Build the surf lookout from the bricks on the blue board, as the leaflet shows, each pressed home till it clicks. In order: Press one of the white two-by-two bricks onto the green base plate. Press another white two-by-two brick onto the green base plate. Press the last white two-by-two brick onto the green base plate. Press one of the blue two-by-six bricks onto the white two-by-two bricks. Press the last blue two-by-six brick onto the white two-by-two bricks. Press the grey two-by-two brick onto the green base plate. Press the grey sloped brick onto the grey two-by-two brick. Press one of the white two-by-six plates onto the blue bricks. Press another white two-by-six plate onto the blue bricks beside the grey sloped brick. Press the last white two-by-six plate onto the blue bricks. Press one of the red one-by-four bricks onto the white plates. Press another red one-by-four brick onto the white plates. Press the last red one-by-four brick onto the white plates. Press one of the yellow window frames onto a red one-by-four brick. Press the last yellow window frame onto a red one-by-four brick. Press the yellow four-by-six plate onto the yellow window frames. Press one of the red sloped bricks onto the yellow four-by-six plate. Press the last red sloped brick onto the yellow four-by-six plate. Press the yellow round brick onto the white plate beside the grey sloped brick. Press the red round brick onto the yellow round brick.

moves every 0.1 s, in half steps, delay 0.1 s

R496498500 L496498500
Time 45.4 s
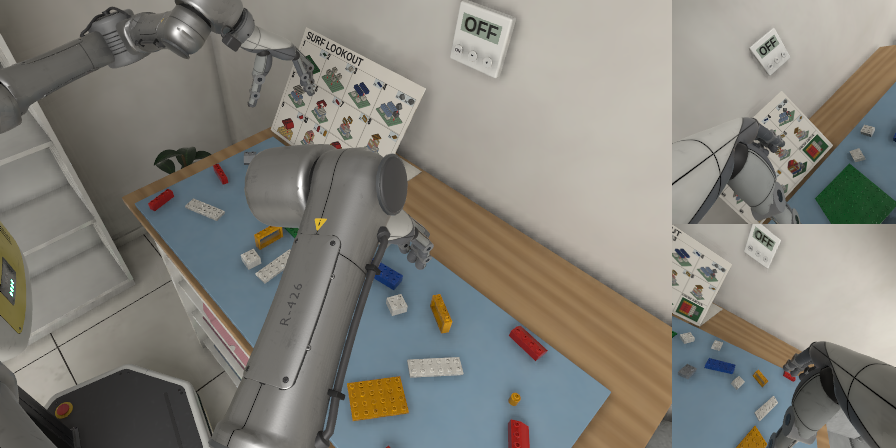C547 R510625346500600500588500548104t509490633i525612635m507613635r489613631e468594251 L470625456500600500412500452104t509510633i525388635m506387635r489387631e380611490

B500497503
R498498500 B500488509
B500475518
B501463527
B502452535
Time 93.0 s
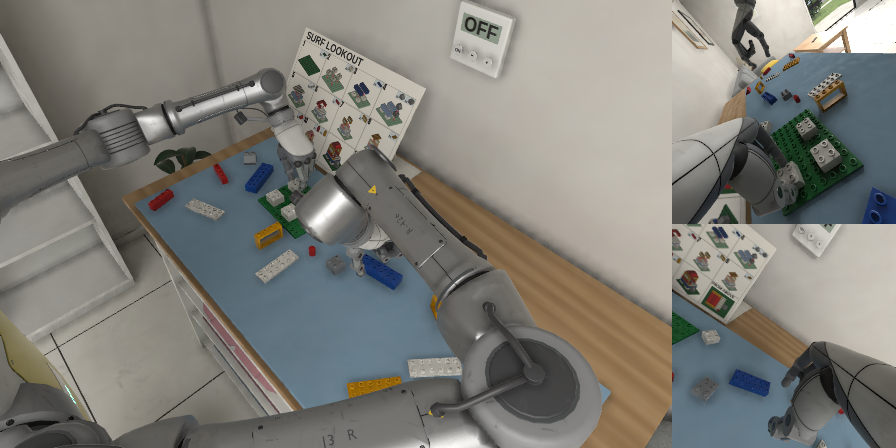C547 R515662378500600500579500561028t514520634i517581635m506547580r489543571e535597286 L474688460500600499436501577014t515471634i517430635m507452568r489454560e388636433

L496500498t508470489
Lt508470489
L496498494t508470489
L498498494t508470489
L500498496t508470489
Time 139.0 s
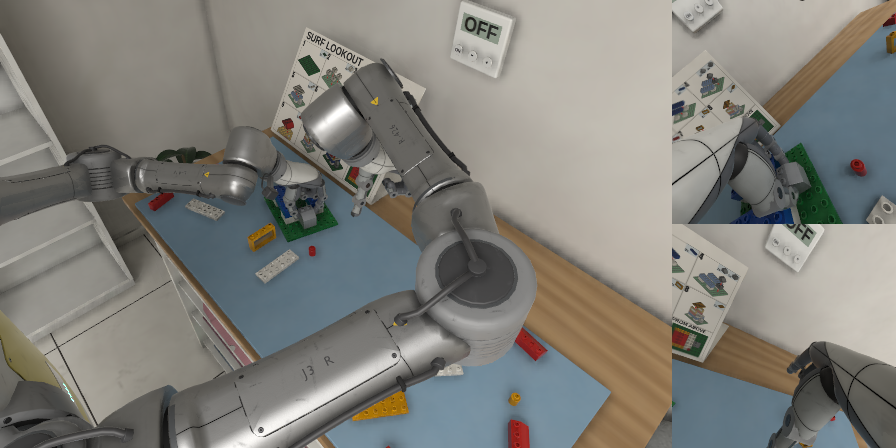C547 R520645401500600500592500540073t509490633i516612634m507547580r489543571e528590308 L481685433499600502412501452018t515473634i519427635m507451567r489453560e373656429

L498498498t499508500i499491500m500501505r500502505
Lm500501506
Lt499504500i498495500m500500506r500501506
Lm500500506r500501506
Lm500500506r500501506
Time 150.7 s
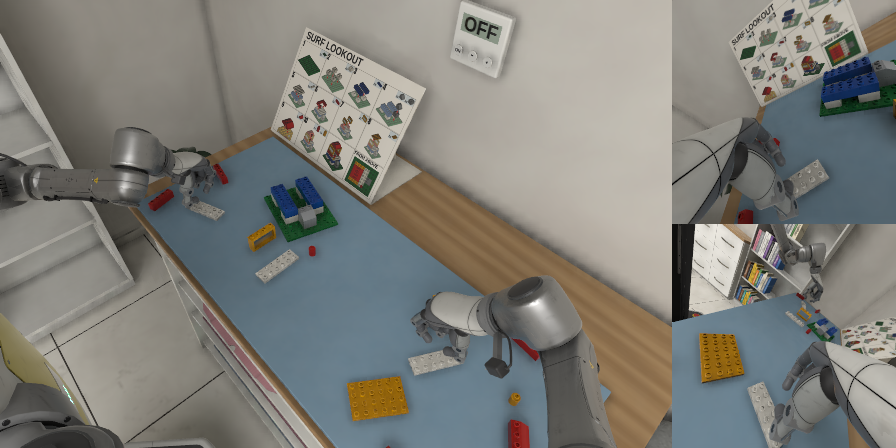C547 R542682346500600499429500571011t516531622i518570624m507547580r489544571e537605255 L419684444500600500457500410011t516469622i518430624m507453580r489456572e321658424

R500500496502540498500
R500498496502540500500
R500498496500538500500
R500500498500538500500
R500500498502538500500e495478486
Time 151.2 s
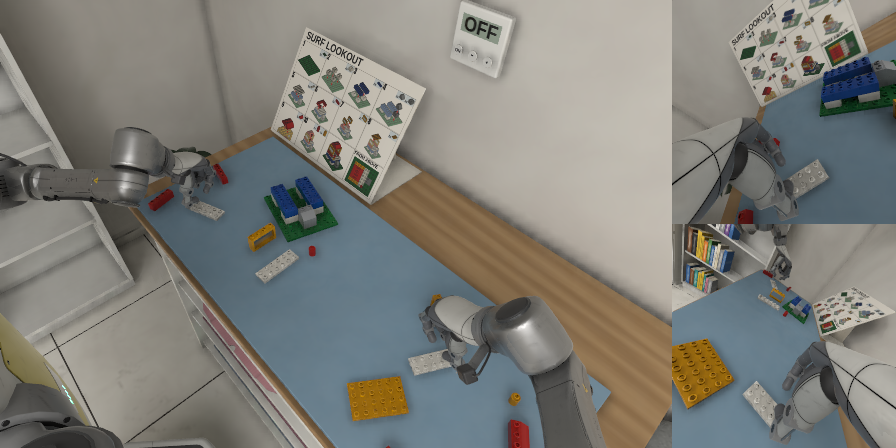C547 R543683346500600499458501591011t516531622i518570624m507547580r489544571e535601248 L419684444500600500457500410011t516469622i518430624m507453580r489456572e321658424

R500500496502534500500
R500500496500528500500
R500504498500518500500
R498504500500510498500
hold
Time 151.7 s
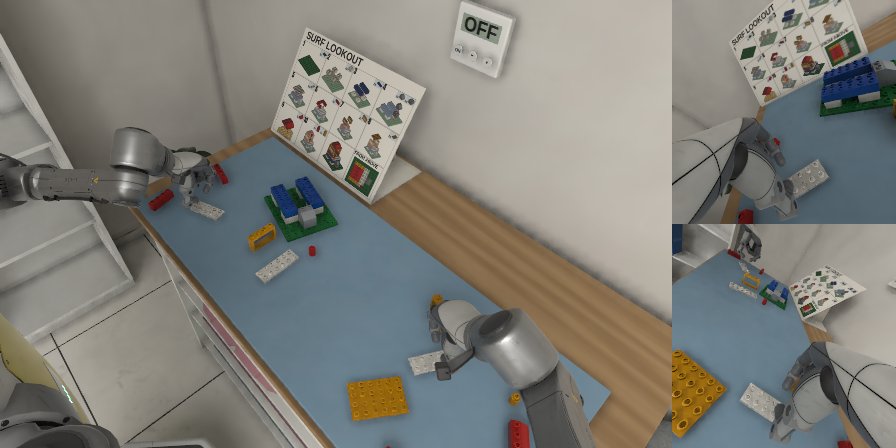C547 R544684345500600500479500598011t516531622i518570624m507547580r489544571e534597246 L419684444500600500457500410011t516469622i518430624m507453580r489456572e321658424

hold
hold
hold
R500520500500500502500
R500540500
R498546500
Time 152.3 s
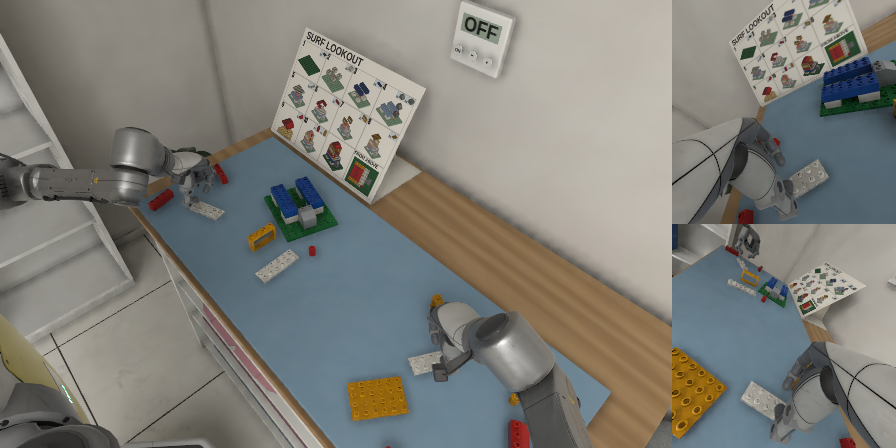C547 R544688346499600500479500598011t516531622i518570624m507547580r489544571e535600247 L419684444500600500457500410011t516469622i518430624m507453580r489456572e321658424

R498534500
R498518500
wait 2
Rt500502500i500498500
Rt501505500i501494500
Rt501505500
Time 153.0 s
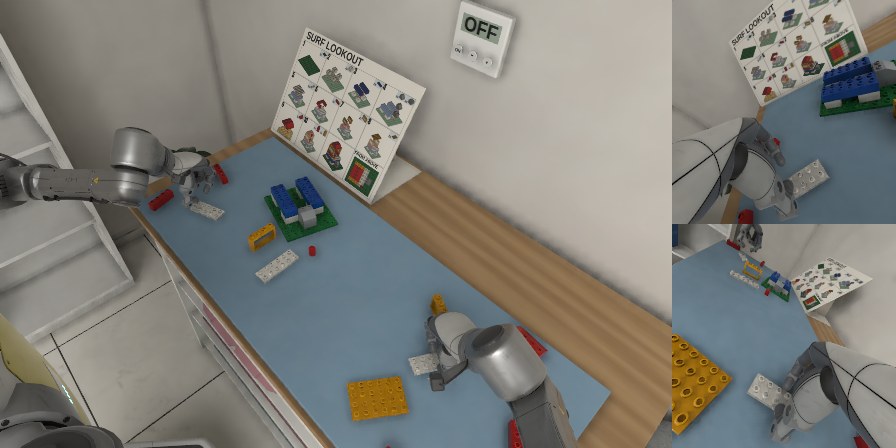C547 R544693346500600500479500598010t517532622i518569624m507547580r489544571e535603248 L419684444500600500457500410011t516469622i518430624m507453580r489456572e321658424

Rt500502499i500498499
Rt501506498i501495497m500500499r500500499
Rt501510496i502491495m500500496r500500497
Rt501507498i501494498
Rt500505499i500495499m500500496r500500497
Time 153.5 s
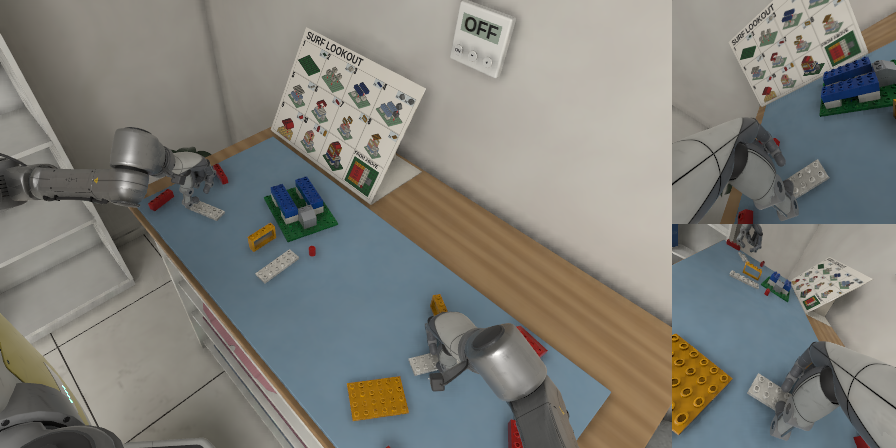C547 R544693346500600500479500598005t517535622i519566623m507547578r489544569e535602248 L419684444500600500457500410011t516469622i518430624m507453580r489456572e321658424

Rt500505499m500500497r500500497
R498490500m500500497r500500497
R498480500i501496498m500500497r500500497
R498464500
R494452506m500500497r500501497
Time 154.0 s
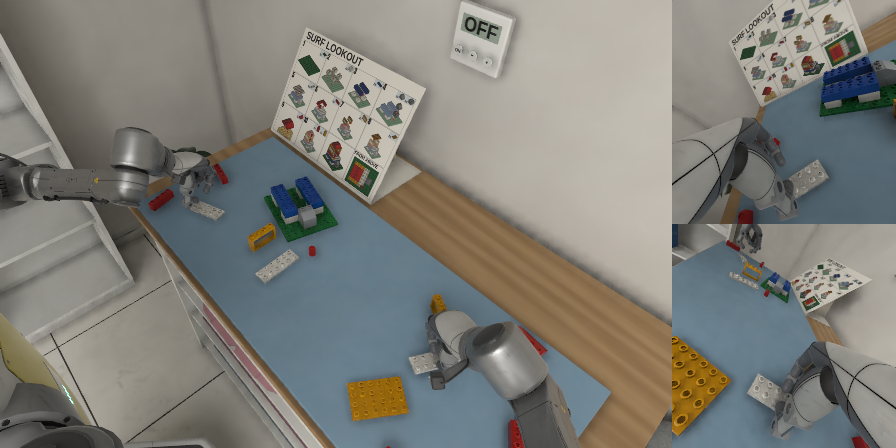C547 R544691346499600500479500598005t517535622i518566624m507547573r489544565e535600247 L419684444500600500457500410011t516469622i518430624m507453580r489456572e321658424

R480436525500498500500
R467428546500496500500
R453440567500496500500t501506498i501495498m500501498r500501498
R444458578500496500500t500505498
R435474588500494500500t500505498r500501499
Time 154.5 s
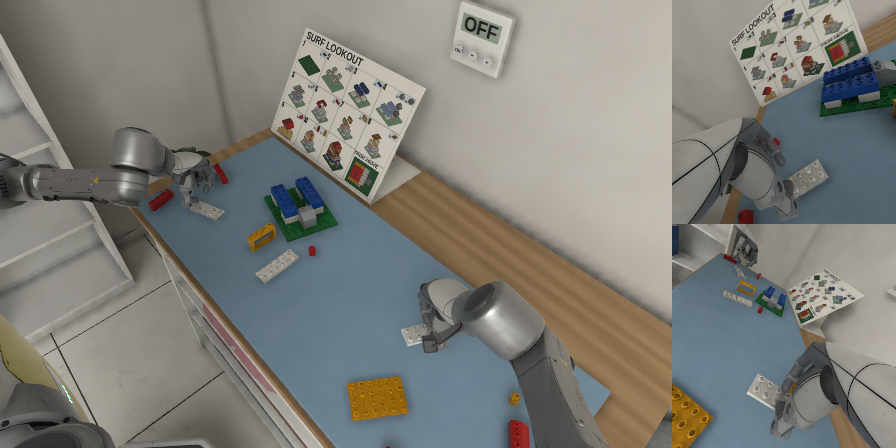C547 R536676357500600500477500597006t517535622i519566624m507548569r489545561e535592256 L419684444500600500457500410011t516469622i518430624m507453580r489456572e321658424

R433484591500494500500t500505498
R431490595500494500500
R431492595500494500500t501506498i501494497
R431494595502494500500t501507498i501493497
R431496595502494500500t501509497i501492496m500500499
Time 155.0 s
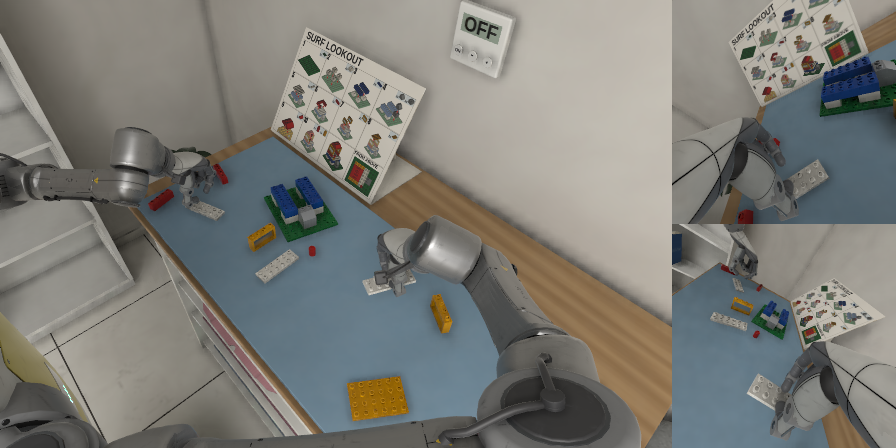C547 R520673381499600499472501596006t517535622i519566624m507548569r489546561e535589281 L419684444500600500457500410011t516469622i518430624m507453580r489456572e321658424

R431496595t501510497i502491496
R433494595502496498500t501511496i502489495r500501499
R431494595502494498500t501511496
R431494595502494500500t501511496
R433496593502494500500t501511496
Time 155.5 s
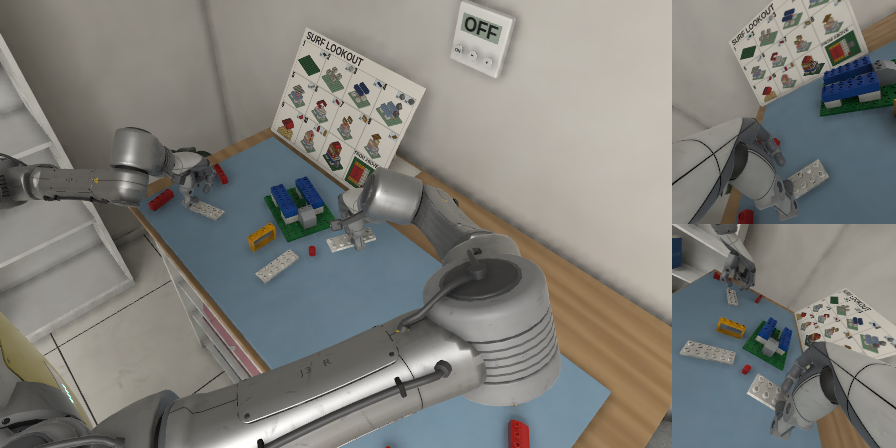C547 R502672406500600499467501595006t517535622i519566624m507548568r489547560e528589308 L419684444500600500457500410011t516469622i518430624m507453580r489456572e321658424

R433494593502494498500
R433494593502494498500
R433496595
R435498594502496500500
R437500588504494500500
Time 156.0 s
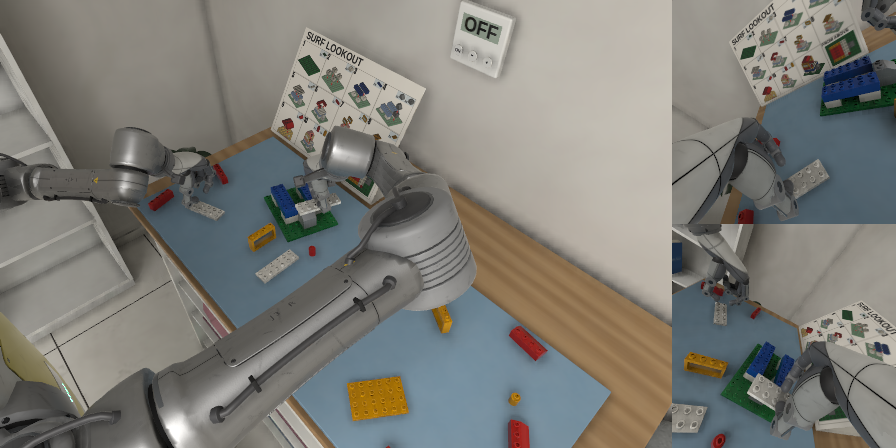C547 R485672432500600499463501593006t517535622i519566624m507548568r489547560e513594332 L419685444500600500457500410011t516469622i518430624m507453580r489456572e321658424

R449506572
R462514553502498498500
R480526527
R493532508
R502522498
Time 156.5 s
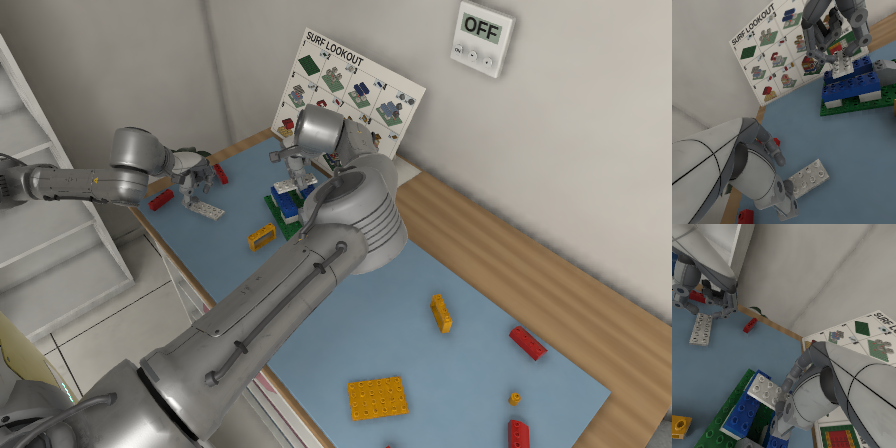C547 R475676446500600499460501592006t517535622i519566624m507548568r489547560e503602344 L419685444500600500457500410011t516469622i518430624m507453580r489456572e321658424

R504508496502500500500t501508497i501492496
Rt501505499i501495498
R500498496502500500500
Rr500499501
Rm500500501
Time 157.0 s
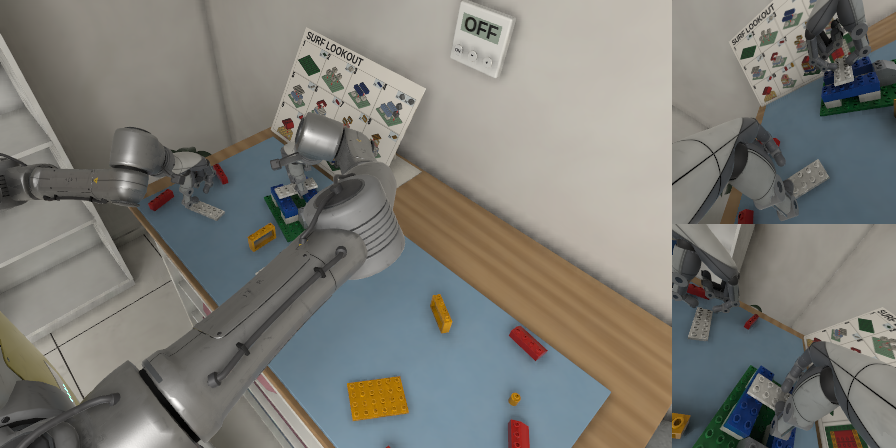C547 R475678447500600500460500592006t517535623i519566624m507548568r489547560e503603343 L419685444500600500457500410011t516469622i518430624m507453580r489456572e321658424

hold
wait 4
R500504494500502498500
R499512492498502496500
R498512494
R498508496
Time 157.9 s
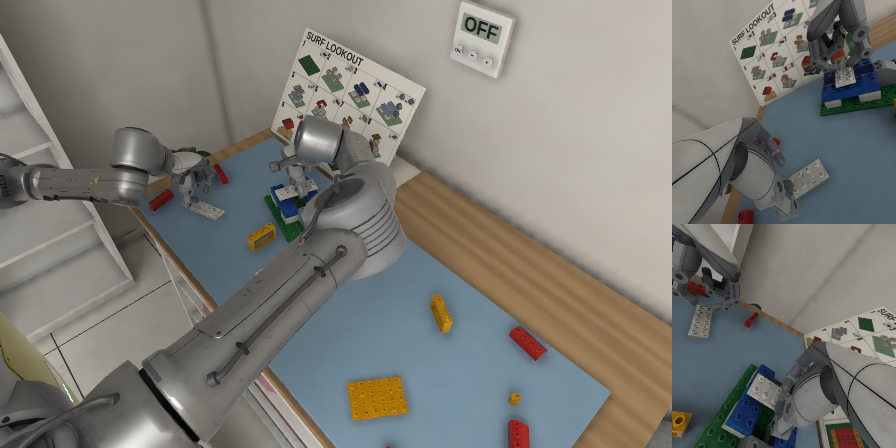C547 R475680446502600499461501592006t517535623i519566624m507548569r489546561e503603344 L419684444500600500457500410011t516469622i518430624m507453580r489456572e321658424

hold
R500500494
Rt501505498
R502500496t501506497i501494497
R502500498t501507497i501493497m500500499
